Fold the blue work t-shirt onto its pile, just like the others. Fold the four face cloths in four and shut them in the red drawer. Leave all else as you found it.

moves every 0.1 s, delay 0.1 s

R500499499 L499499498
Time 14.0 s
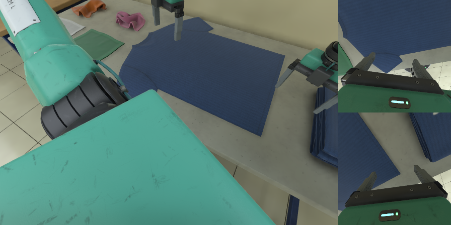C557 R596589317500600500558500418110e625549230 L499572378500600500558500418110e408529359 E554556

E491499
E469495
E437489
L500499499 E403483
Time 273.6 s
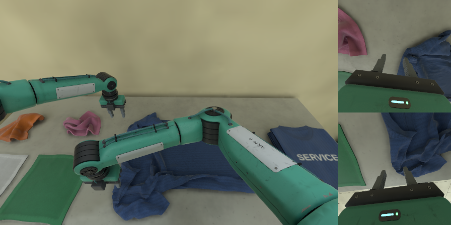C546 R449649298500600500600500499050e541592322 L431649384500600500600500499050e379563313 E500546

R544490515e544493510 L487489491
R548490516e548493508 L486489491
R552490515e552492506 L485489490
R554491515 L486490490
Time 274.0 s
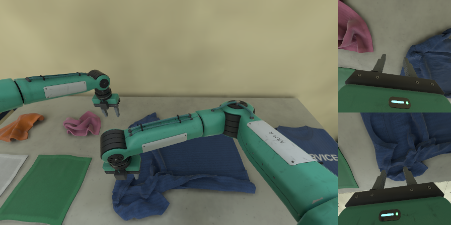C546 R465645304500600500600500499050e556590325 L426645382500600500600500499050e375561309 E500546

R556492515 L486491490
R556493514 L486492490
R556493511 L486492490
R554494509e555489489 L487493491
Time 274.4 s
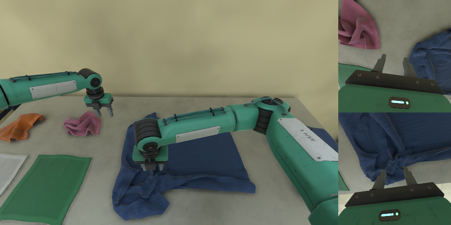C546 R488642310499600500600501499050e580587325 L419642378500600500600500499050e369559305 E500546

R552494506500500499500 L488493491
R551495504 L488494492
R549495501 L489495493
R547496500 L490495493
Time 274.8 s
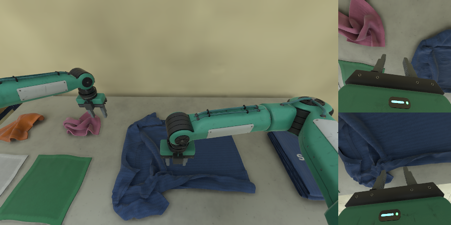C546 R512639313500600500600500499050e608582316 L413639375500600500600500499050e364558299 E500546

R546496499 L490495493
R546496499e544489473 L490495494
R547496499e543487470 L490495494
R547496499e542487467 L490495494
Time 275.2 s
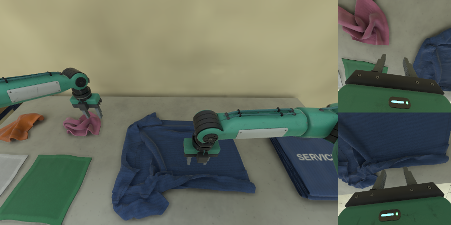C546 R529638313500600500600500499050e622579308 L409638373500600500600500499050e361558297 E500546

R547496499 L490496493
R547496499 L490496493
R548497500 L490496494
R548497499 L490496494
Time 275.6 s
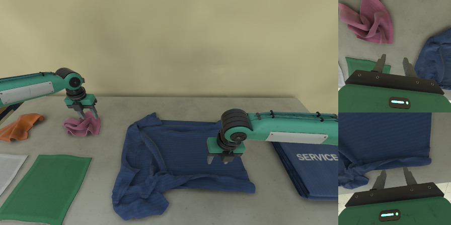C546 R551636313500600500600500499050e643573288 L404636370500600500600500499050e357557292 E500546

R548497499 L491497494
R548497499 L491497494e498496497
R549498499 L491497495
R549498499500500499500 L491496495
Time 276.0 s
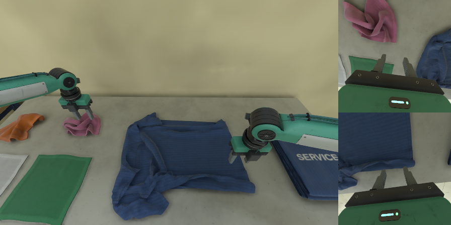C546 R568635313499600500600501499050e652570273 L400636368500600500600500499050e356557290 E500546

R549498499 L491497495
R549497499 L491498495
R550498499 L491498495
R550498499 L492498495
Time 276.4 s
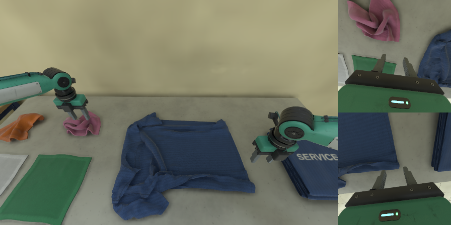C546 R588635313500600500600500499050e659566253 L396634367500600500600500499050e354556288 E500546

R550499499 L492498495
R547499499 L493499495
R530499499 L495499497
R511499499
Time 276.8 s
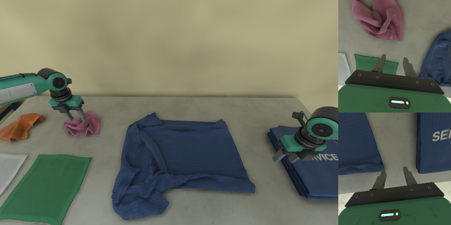C546 R611634312499600500600501499050e662561236 L393634365500600500600500499050e352556285 E500546

hold
hold
hold
R500499499
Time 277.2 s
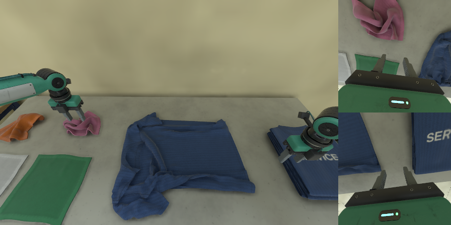C546 R612634312500600500600500499050e662561235 L393634365500600500600500499050e352556285 E500546

hold
R499499500
hold
hold
hold
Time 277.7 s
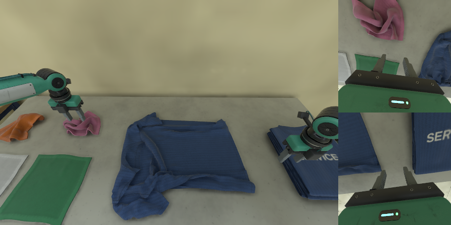C546 R612634313500600500600500499050e662561236 L393634365500600500600500499050e352556285 E500546

hold
B501494500
B502482500
B503468500
B504457500
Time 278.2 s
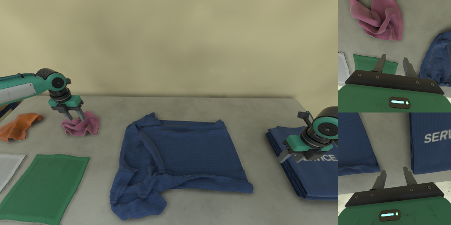C546 R612633313501600500600499499050e662561236 L393635365500600500600500499050e353556285 E500546

B505447500
B506440500
B507436500
B507435500
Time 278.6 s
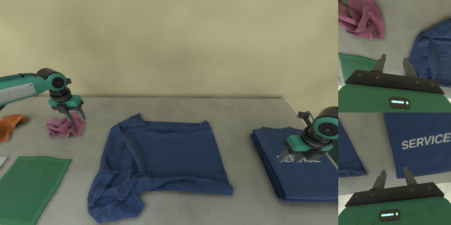C546 R612634313500600500600500499050e662561236 L393634365500600500600500499050e352556285 E500546

B506436500
B506439500
B506446500
B505456500
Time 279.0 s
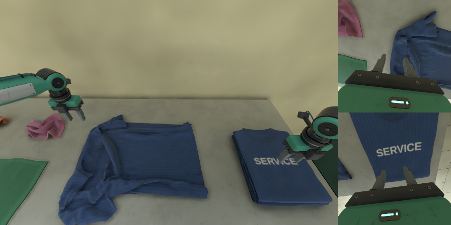C546 R611634313500600500600500499050e661561236 L392634365500600500600500499050e351556285 E500546

B503468500
B502480500
L496501498
hold
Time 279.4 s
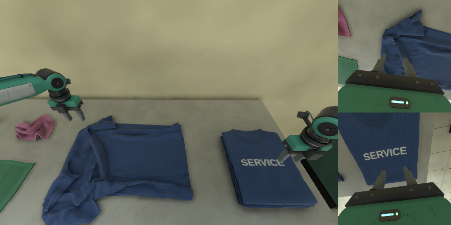C546 R611634313500600500600500499050e660561236 L392634365500600500600500499050e351556285 E500546

hold
hold
hold
hold
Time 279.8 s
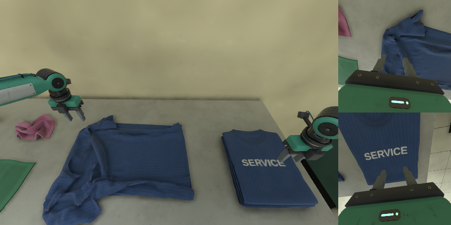C546 R612634313500600500600500499050e662561236 L393634365500600500600500499050e352556285 E500546

hold
hold
R480499497500494500500 L521500503500506500500
R461500496500489500497 L544500508500511500497
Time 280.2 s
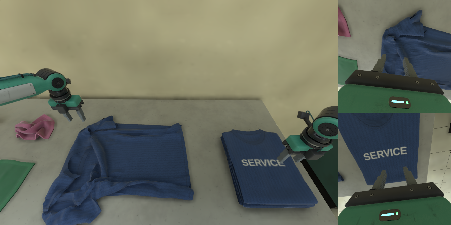C546 R609634313500600500600500502050e662562237 L395634366500600500600500496050e353556287 E500546

R453501496500486500500 L556500511500514500500
R454501497500486500500 L554500511500514500500e525498532
R455500495500486501500 L552500508500514499500e527497532
R456500495500487501497 L550500507500513499500
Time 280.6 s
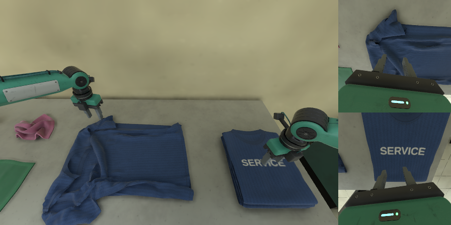C546 R592635311500600500598500519047e660565247 L415635369499600500598501479047e360556296 E500546

R458501495500487500500 L548501508501513499500
R459503496500486500500 L547502508501514500497
R461503496500486501500 L546503508500514500500e530503526
R462503496500486501497 L545502508500514500500e533502526
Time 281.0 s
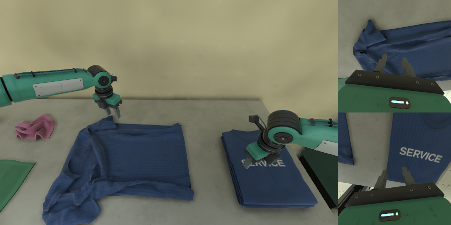C546 R575636310500600500592500538044e656570262 L435636373500600500592500460044e371557307 E500546

R464503496500487500500e482509538 L543503507500514499500e531502523
R465503496500487500500 L541503506500513500500
R466502497500486500500 L540502506501513500500
R467505496500486500500 L539505505501514500497
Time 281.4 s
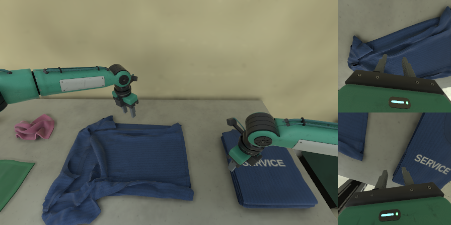C546 R560637309500600500583500555041e649573278 L453637376499600500582500443044e384557317 E500546

R469505496500486500500 L538505505500514499500
R470505496500486501496 L536505505500513499500e531505515
R471505497500487501500 L535505505501513500500
R472505497500487500500 L534505504501514500500
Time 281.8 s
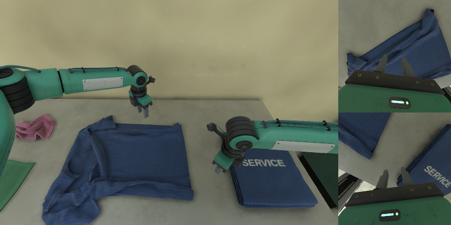C546 R547640308500600500570500571037e639578290 L469639379500600500569500428041e397560323 E500546

R474506497500486500500 L533506503500514500500
R476507498500486500497e478504521 L531507503500514499496
R477507498501487500500 L530506503500514499500
R478506498501487500500 L529506502501513500500
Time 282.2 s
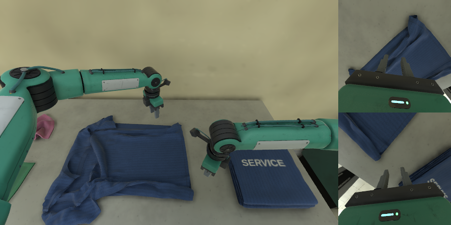C546 R537643307500600500555500583034e630581300 L483642380500600500553500415037e409563327 E500546

R480507497500486500500 L528507501501513500500
R481507498500486500497 L527508501500514500500e527507504
R482508498500486501500 L525508501500514500500e526506503
R483508498500486501500 L524508501500514500497e527507503
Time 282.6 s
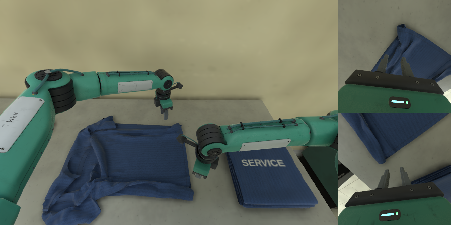C546 R528647307500600500535500594031e620584308 L496647382500600500533500405037e423567330 E500546

R486508498500487500500 L522509500501513499500
R487509499500487500500 L521509499501513499500
R488511499500489500500 L520511499501511500500
R489515499501491500500 L519514499500508500500
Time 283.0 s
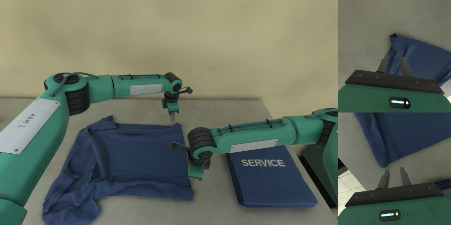C546 R522651307500600500517500599031e614586311 L505651382500600500515500401034e432570331 E500546

R490519499501492500500 L518520498500506500500
R491522498500492500500 L516523499500506500500
R492524499500492500500 L514526499500506500500
R494523499500492500500 L511525499501506499500
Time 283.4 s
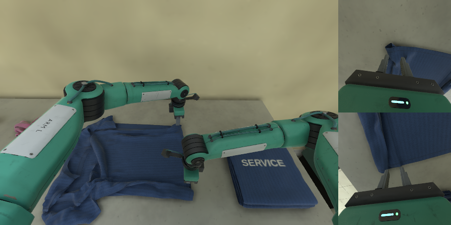C546 R519659307500600500507500600031e610590312 L512659382500600499507499400034e439575330 E500546

R496515499 L507516498e513510498
hold
L499498499500500500500
hold
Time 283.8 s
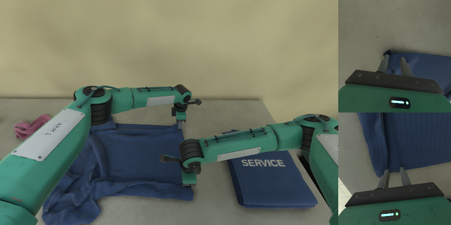C546 R518664307500600500501500600031e608593312 L514665382500600500502500400034e443579329 E500546

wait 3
L499499499
hold
hold
R501503498 L498502500
R501507498 L497505501
R502509498 L497507501
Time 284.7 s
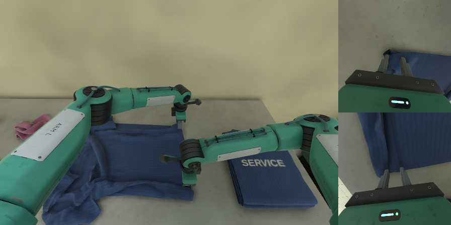C546 R518665307500600500501500600031e609594311 L514666382500600500503500400034e444580329 E500546

R501508498 L498506501500500500497
R502508498 L498506502501500500497
R501507498 L498506501
R501504498 L498504500500500500500
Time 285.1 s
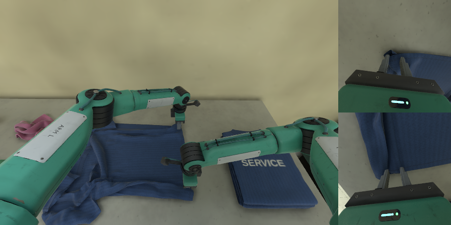C546 R519668306500600500501500600031e609595311 L513668383500600500502500400031e444582329 E500546

hold
hold
hold
hold
hold
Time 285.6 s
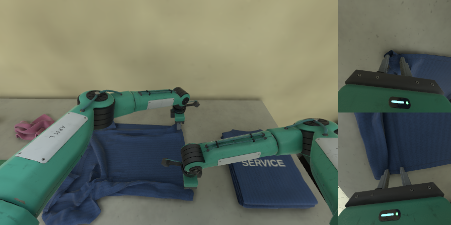C546 R519670306500600500501500600031e609596310 L513670383500600500502500400031e445583328 E500546

R499501499 L500500499
R499503499 L500502499
R499504499 L499504498
R499503499 L499503498
R499502499 L499502499
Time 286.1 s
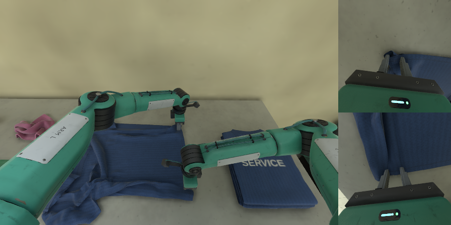C546 R519671306500600500502500600031e609597310 L513671383500600500502500400031e445584328 E500546

L500501499
R500501499 L499501499
R500501499 L499501499
R499502499 L499502499
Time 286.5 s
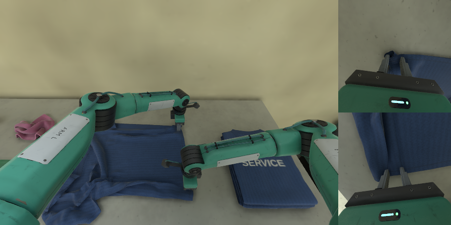C546 R519672306500600500502500600031e609597310 L513672383500600500502500400031e446584328 E500546

R499502499
hold
L499501499
L499501499500500500495
L499501499
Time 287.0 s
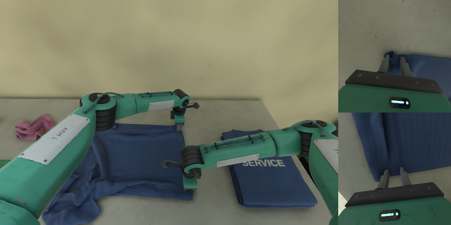C546 R519672306500600500502500600031e609597310 L513673384500600500502500400031e446585328 E500546

R500501499 L499502499500500500497
hold
L499501499500500500496
hold
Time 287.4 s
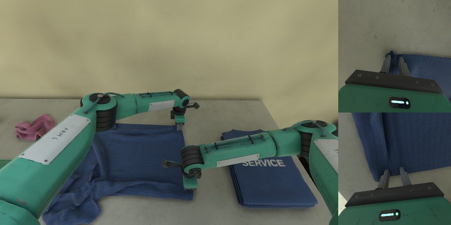C546 R519672306500600500502500600031e609597310 L513673384500600500502500400020e446585328 E500546

R499502499 L499502500
hold
R500501499 L499501499501500500493
hold
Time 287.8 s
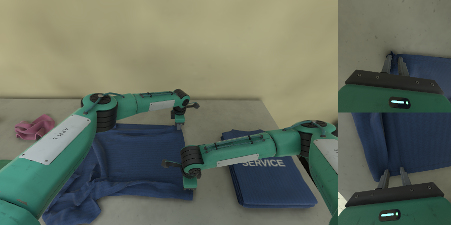C546 R519672307500600500502500600031e609597310 L513673384500600500502500400020e446585328 E500546

L498502500
hold
L499501499500500500495
hold
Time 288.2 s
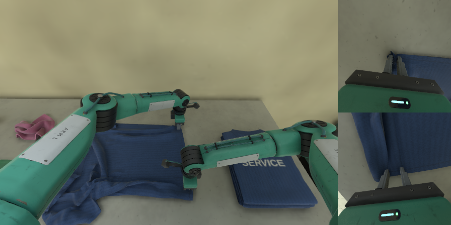C546 R519672307500600500502500600031e609597310 L513673384500600500502500400008e446585328 E500546

L499502499
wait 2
L499501500
hold
L499502499
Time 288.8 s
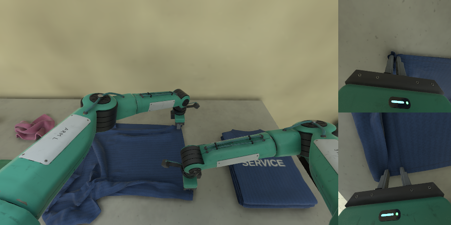C546 R519672307500600500502500600031e609597310 L513673384500600500502500400008e446585328 E500546

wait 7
L498501499
hold
L499502499
hold
hold
hold
R500502499
hold
hold
R500501499
hold
hold
hold
hold
L498501499
R499502499
L499502499
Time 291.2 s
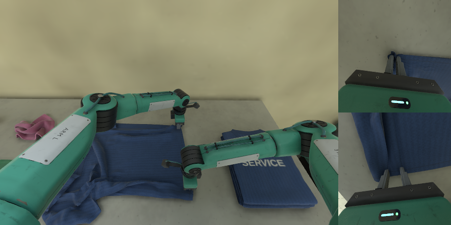C546 R519672306500600500502500600031e609597310 L513673384500600500502500400008e446585328 E500546

R500501499
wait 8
R500502499 L499501499
hold
hold
L499502499
R499501499
hold
hold
R500502499
hold
R500501499
hold
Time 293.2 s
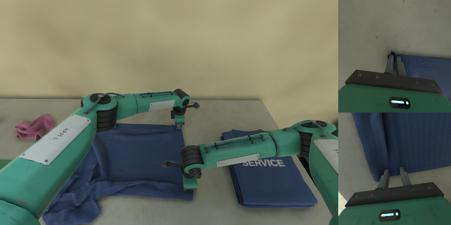C546 R519672307500600500502500600031e609597310 L513673384500600500502500400008e447585328 E500546

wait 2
R500502499500500500495
L498501499
R500501497500500500490
R500501496 L499502499
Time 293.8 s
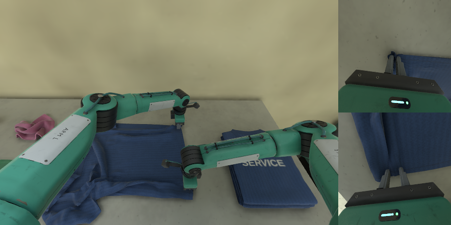C546 R519672307500600500502500600020e609597310 L513673384500600500502500400008e446585328 E500546

R499502495500500500495
R499502494
R500501494500500500495
R500501494
